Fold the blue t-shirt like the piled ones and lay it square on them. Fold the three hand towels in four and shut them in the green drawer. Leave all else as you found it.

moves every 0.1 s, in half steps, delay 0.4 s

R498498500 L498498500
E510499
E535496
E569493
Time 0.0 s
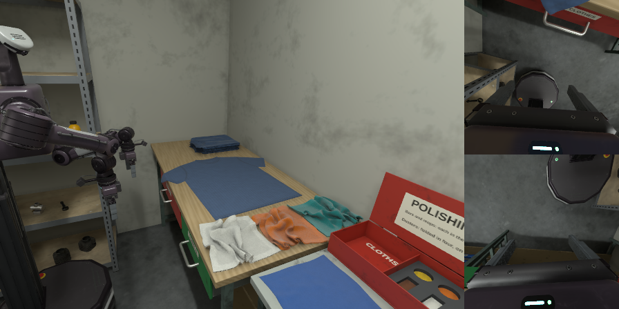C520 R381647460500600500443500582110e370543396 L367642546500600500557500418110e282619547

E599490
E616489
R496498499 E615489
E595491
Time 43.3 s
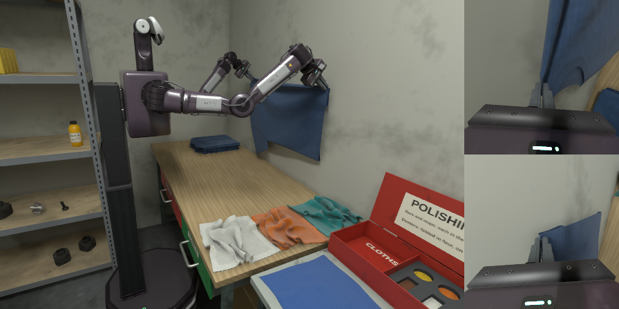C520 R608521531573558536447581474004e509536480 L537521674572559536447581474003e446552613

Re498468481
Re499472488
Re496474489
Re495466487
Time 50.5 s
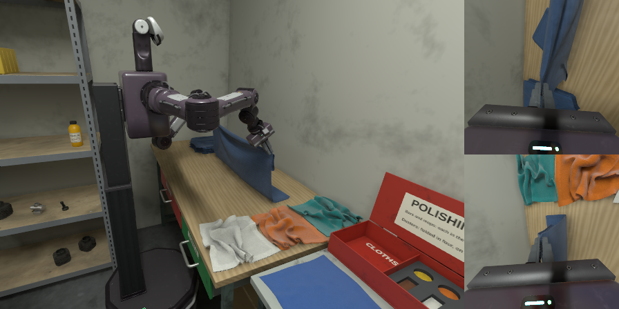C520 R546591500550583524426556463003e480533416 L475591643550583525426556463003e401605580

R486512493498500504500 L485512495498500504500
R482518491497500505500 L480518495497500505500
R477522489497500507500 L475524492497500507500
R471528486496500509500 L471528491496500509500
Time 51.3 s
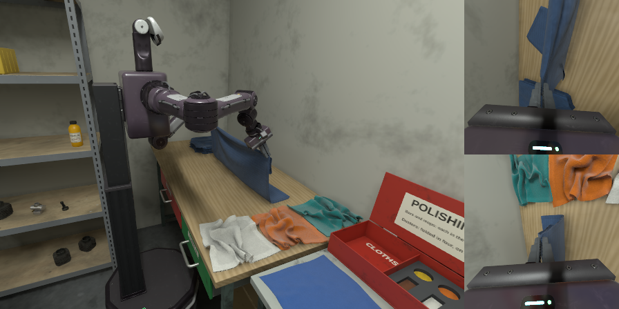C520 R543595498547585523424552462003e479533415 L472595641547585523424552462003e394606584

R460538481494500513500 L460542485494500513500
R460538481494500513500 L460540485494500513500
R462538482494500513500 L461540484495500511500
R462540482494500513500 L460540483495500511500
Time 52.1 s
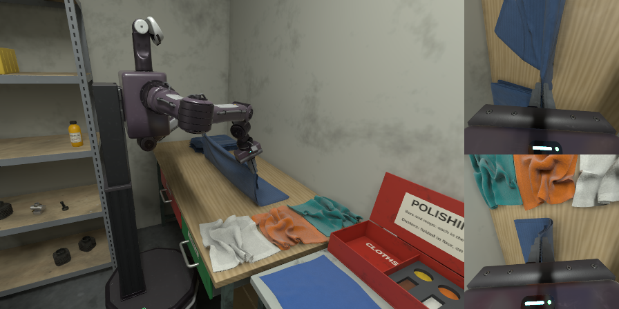C520 R528612491531594516416535458003e476534413 L457612634532593516416536458003e379607578

R460536481494500513500 L461540484496500513500
R460536481494500513500 L460538483495500511500
R460536481495500511500 L460538483495500511500
R460536481495500511500 L459538484494500513500
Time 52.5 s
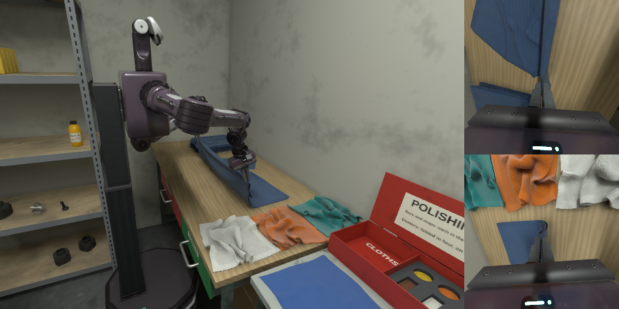C520 R520621486523597512414526457003e475535413 L448621630524596511414526457003e372606573

R460536481495500511500 L459536484495500511500
R461536484496500509500 L459536484496500509500
R460536483497500507500 L460538483497500507500e474490481
R460536481497500505500 L460538483497500505500e475488479
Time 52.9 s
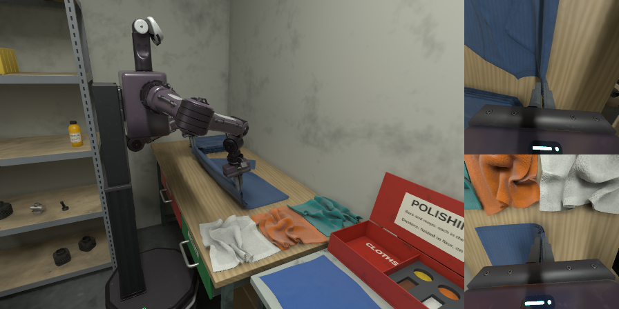C520 R511630482514599508412516456003e475536413 L440630626515599508412517456003e366605569

R460536481496500505500 L461536484497500505500
R462534482496500505500 L460534485497500505500
R461534484497500505500 L460536485497500505500
R461532484498500504500 L461536484497500505500
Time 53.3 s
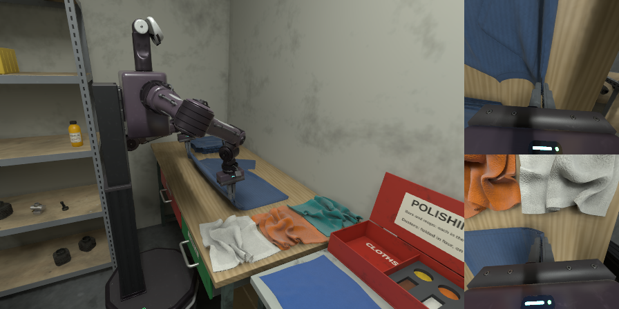C520 R503638478507600505411509456003e474536413 L432638622508600504411509456003e360602565

R466528483498500504500 L465532485497500505500
R467526486498500504500 L469526487
R472522489498500504500 L472522489498500504500
R478518491498500504500 L476520490
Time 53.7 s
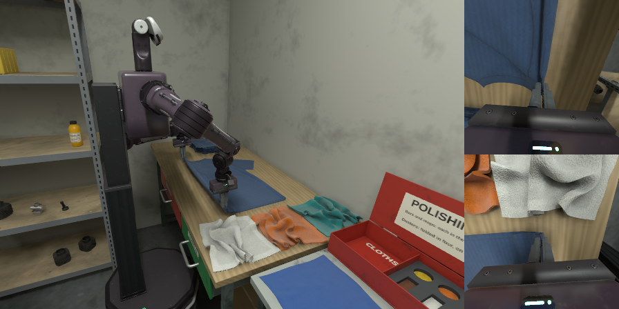C520 R495646474503600502411504455003e474537412 L424646619504600502410505456003e356599557

R484512492 L482514496501500503500
R489506495497500501500 L488508497
L494504499499500502500
R496500500 L496502500
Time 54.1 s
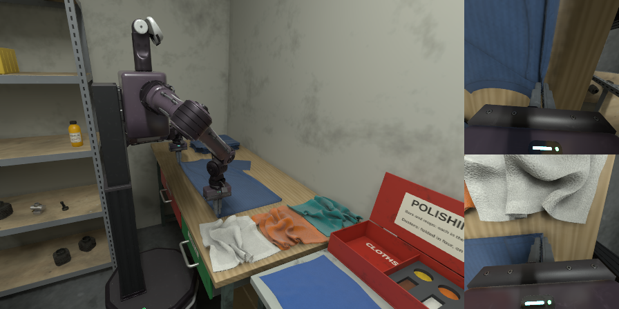C520 R489653471501600501411501455003e473538412 L417652615502600500410502456003e354596551

hold
hold
hold
hold
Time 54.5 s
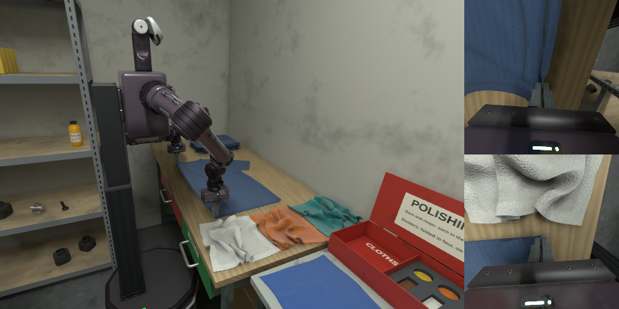C520 R487654470500600500411500455003e473538412 L415654614500600501410501456003e353595550

hold
hold
hold
hold
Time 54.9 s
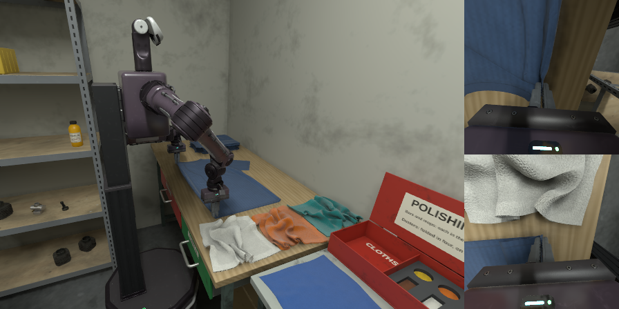C520 R487655470500600500411500455003e473538412 L415654614500600500410500456003e353595550

R497500501500500500510 L497502501500500500510
R497500501500500500504 L497502501500500500504
R496500498500500500508 L496500500500500500508
hold
R496498500500502500514 L496502500499500502514
R496498500
R496498500498500499518 L496500500500500500510
L494498499
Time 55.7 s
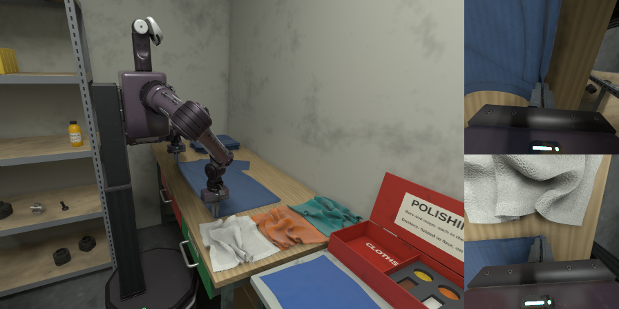C520 R486655469500600501411500455007e473538412 L415654614500600500410501456004e353595549

R494498499500500500504 L494498499500500500504e496500503
R492498498 L492498498e496500505
R488496497500500500504 L490496497500500500504e493496501
R488492497 L488494497e493494497
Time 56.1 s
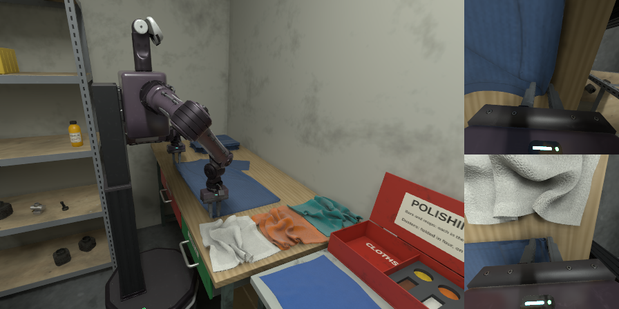C520 R486655469500600500410500456023e473538412 L414655614500600500410500456024e353595550

R490490497 L488492497e495494496
R492490498 L492492498e496496500
R496488500500500500504 L496488500500500500504e494498504
R497482501 L497484501e491500509
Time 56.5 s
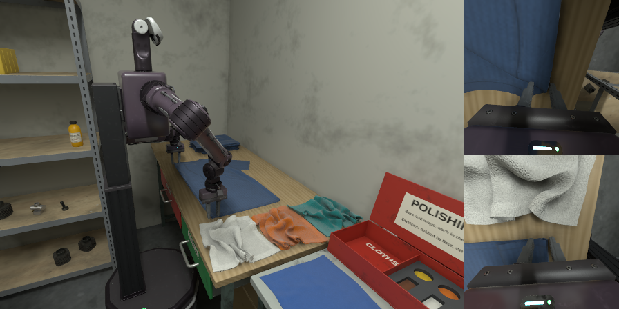C520 R484654468500600500410500456031e472538411 L413654613499600500410500456032e352595549

R497476501 L497478501e489500513
R497474501 L497474501e489498513
R497472501500500500503 L496474498498500499503e489498513
R498472499 L498474499e489500513
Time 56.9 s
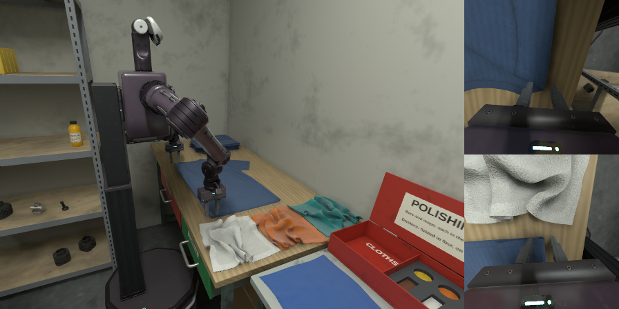C520 R483652468500600500410500456035e471536410 L412652613499600500410500456036e350594549

R502474501 L501476503
R506476505 L506476505
R514476509500500500504 L514476509500500500504
R521474512 L521476512
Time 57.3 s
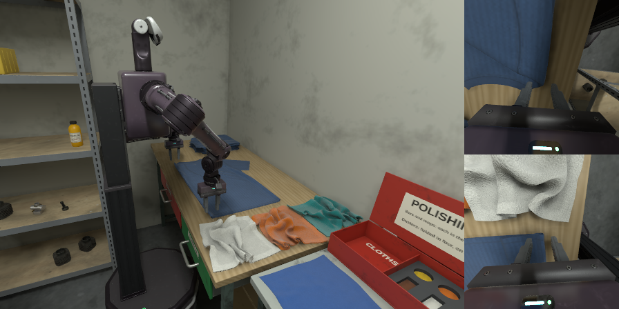C520 R483646468500600500410500456038e469534409 L412646612500600500410500456039e348593551

R525476517 L525478517
R525480517 L526480515
R519484511 L519484511
L506492505
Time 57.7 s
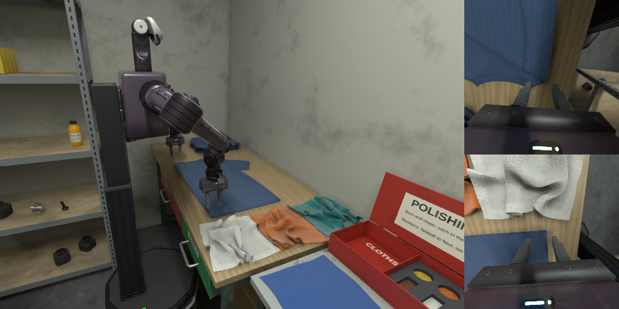C520 R486641469499600500410500456042e467532409 L414641614500600500410500456043e347594556

R500496500
hold
hold
hold
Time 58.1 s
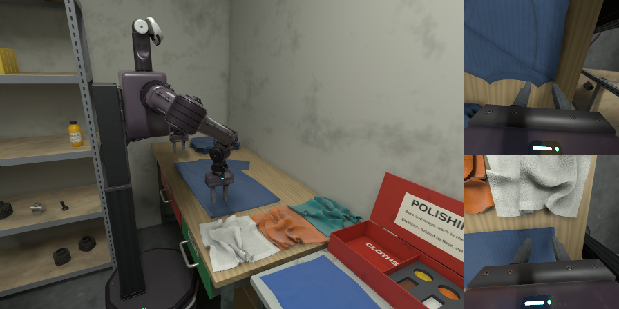C520 R491637472499600500410500456042e470534410 L419637617500600500410500456043e350598563

hold
R498500504 L500502500
L500502500
hold
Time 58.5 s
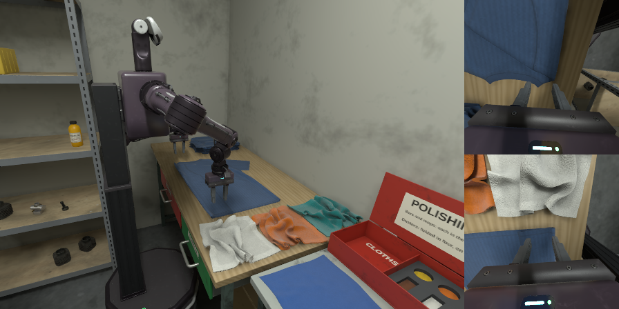C520 R491637472499600500410500456042e470534410 L419637616500600500410500456043e350598563

hold
R502498501 L504500502
R506498505 L510498503500500500503
R514498509 L518498504
R519498511 L529498505
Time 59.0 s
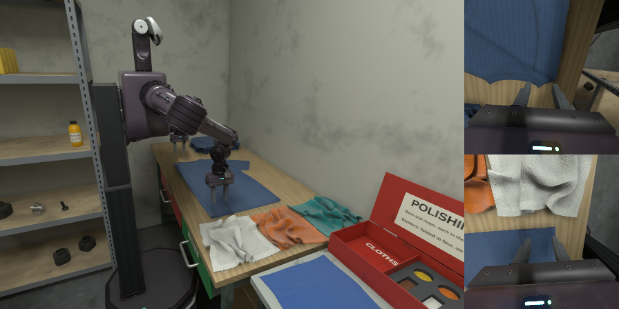C520 R491637472499600500410500456042e470534410 L420637616500600500410500456043e350598564

R526500515 L539496506
R531500519 L548496506
R536498522499500497500 L555496506
R541498522 L559498506
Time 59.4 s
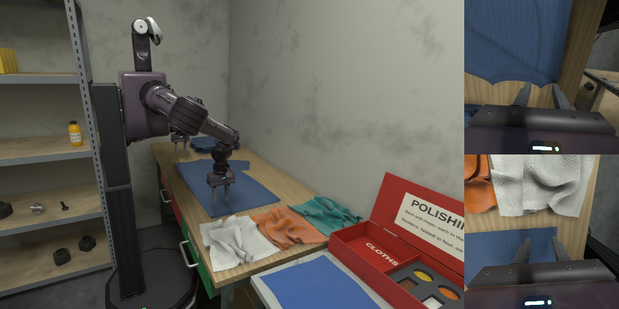C520 R493637473500600500410500456042e471535411 L422637617500600500410500456043e351599566

R542498523e533512525 L563498508
R544498524e535508528 L565498507
R543498525 L565498507501500498503
R541498524 L565498507
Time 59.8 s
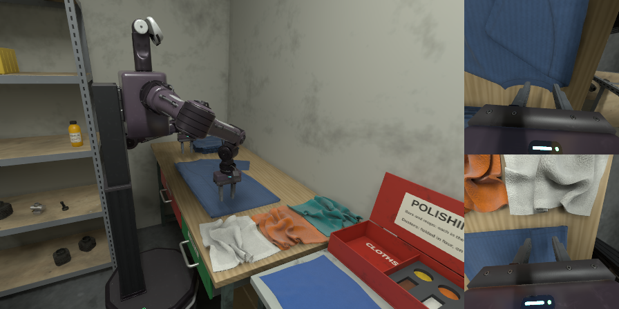C520 R500637477500600500410500456042e476538414 L433637618499600500410499456046e359603574

R542498523 L565496509
R544498524 L565498507e562502528
R543498525 L565498507e561498525
R541498524 L565498509e562496519
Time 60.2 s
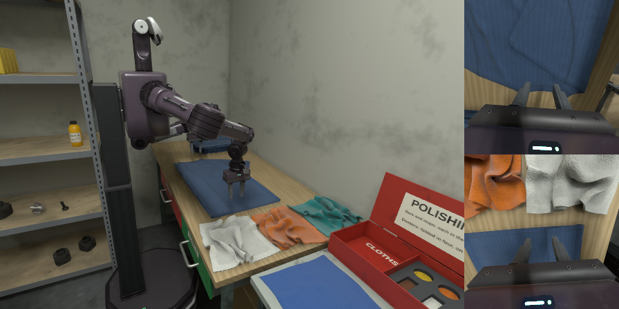C520 R510637482500600500410500456042e483540420 L448636620499600500410500456046e370606582

R544498524 L565500507e564494515
R546500524 L565500507
R547500527 L568500506
R547502527 L569502509
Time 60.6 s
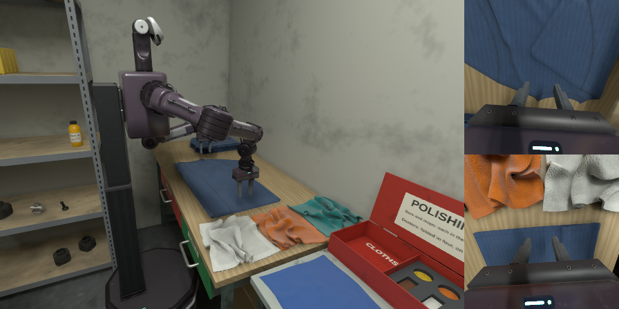C520 R520637487500600500410500456042e489543426 L463636621500600500411500455049e384606588

R548504525 L572504508
R548506525 L572506508
R547508527 L572508508
R547510527 L570510507
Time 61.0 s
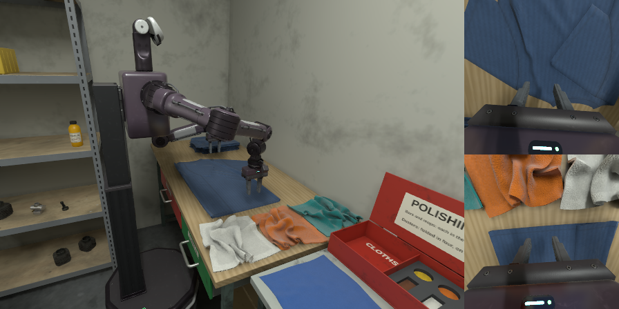C520 R531638493500600500410500456042e495545433 L478636623499600500410500456049e397605591

R544510524 L567512508
R541512522 L565514509
R537514520 L561514507
R532514517 L555516506
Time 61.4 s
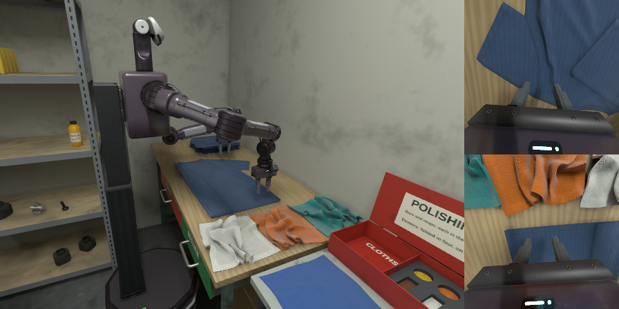C520 R542640498500600500410500456042e500547443 L494638625499600500410499456049e412600593

R524516514 L548518507
R519522511 L541520507
R515528510 L532528507
R512532508 L523536507
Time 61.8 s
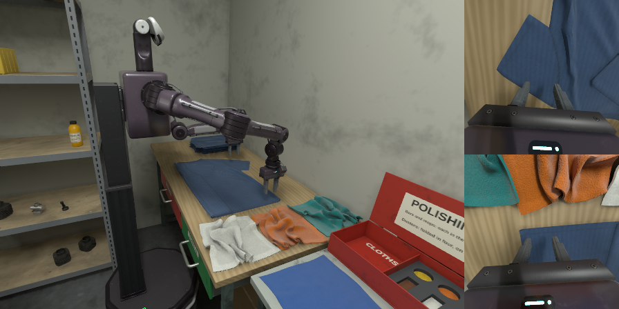C520 R552643504500600500410500456042e504549453 L509642627499600500410499456049e426592593

R507532508 L516536503
R503528504 L510532503
R502518501 L505522503
R499508502 L500512500
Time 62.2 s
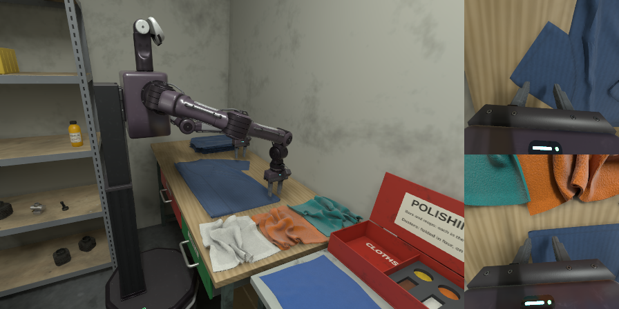C520 R557648506500600500410500456042e505552461 L519647629499600500410500455049e436583594

R496502500
hold
L493496501
hold
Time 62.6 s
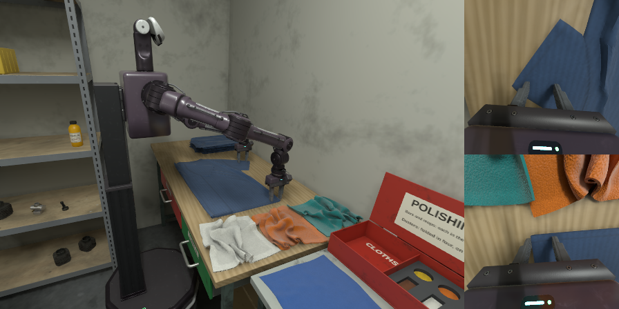C520 R559655507500600500410500456042e505555466 L523655629500600500410500456049e442576596

R497498501
hold
hold
hold
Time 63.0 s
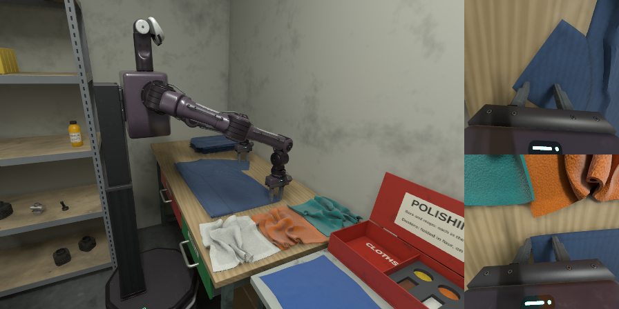C520 R559655507500600500410500456042e505555466 L524656629500600500410500456049e442575596

R496496500
R494496499
R494496499
hold
R496496500
hold
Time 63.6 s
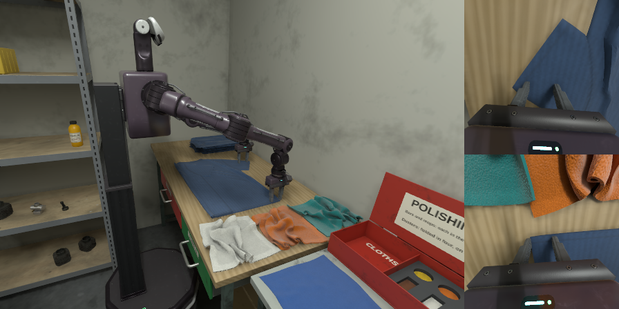C520 R559655507500600500410500456042e505555466 L524656629500600500410500456049e442575596

hold
R494498499 L494498499
R490502497 L494500499
R488502497 L494502499
R492502498 L492502498
